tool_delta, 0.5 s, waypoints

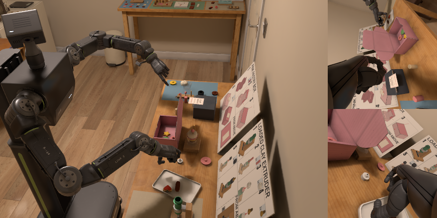R -11 966 885, 14 99 0, 96 -14 25, 28, tips 13 11 90, 13 67 91, 5 36 62, -9 34 56, -18 33 50. L -19 844 1357, 59 80 9, -26 7 96, 0, tips 28 -66 79, 25 -92 102, 4 -34 54, -8 -31 50, -18 -32 45. Base. Camera 1029, -2 61 79, 100 4 0

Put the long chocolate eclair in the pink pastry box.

R410504518513513561501t500500500i500500500m500500500l500500500 Lt500500500m500500500r500500501l500500500 B500500500
